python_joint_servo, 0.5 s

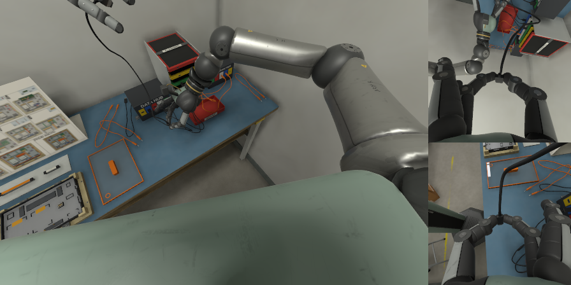R joints 81 27 -83 97 -60 22 144, 471 81 201, -26 65 -72, 94 35 -2, 5, tips 0 -11 143, 23 77 145, 0 11 146, -23 87 141. L joints 146 50 -106 108 -60 39 21, 515 122 543, 32 -54 -78, 85 52 -1, 8, tips 0 14 143, 23 -87 141, 0 -12 146, -23 -78 145. Torso joints 791. Base. Camera 120 -12 659, 47 -9 -88, -19 -98 0
right.servo_j([1.418, 0.470, -1.454, 1.686, -1.043, 0.382, 2.511])
right.gripper.move(0.005)
right.move_thumb(0.000, -0.011, 0.143)
right.move_index(0.023, 0.077, 0.145)
right.move_middle(0.000, 0.011, 0.146)
right.move_ring(-0.023, 0.087, 0.141)
left.servo_j([2.556, 0.872, -1.848, 1.887, -1.045, 0.672, 0.361])
left.gripper.move(0.008)
left.move_thumb(0.000, 0.014, 0.143)
left.move_index(0.023, -0.087, 0.141)
left.move_middle(0.000, -0.012, 0.146)
left.move_ring(-0.023, -0.078, 0.145)
torso.move(0.791)
base.move(0.000, 0.000, 0.000)

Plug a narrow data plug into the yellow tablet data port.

right.servo_j([1.724, 0.509, -1.486, 1.787, -1.186, 0.334, 2.188])
right.gripper.move(0.000)
right.move_thumb(0.000, 0.023, 0.119)
right.move_index(0.023, 0.077, 0.146)
right.move_middle(0.000, -0.041, 0.098)
right.move_ring(-0.023, 0.088, 0.141)
left.servo_j([2.493, 1.001, -1.957, 1.966, -1.064, 0.467, 0.375])
left.gripper.move(0.000)
left.move_thumb(0.000, -0.021, 0.122)
left.move_index(0.023, -0.089, 0.140)
left.move_middle(0.000, 0.040, 0.096)
left.move_ring(-0.023, -0.079, 0.145)
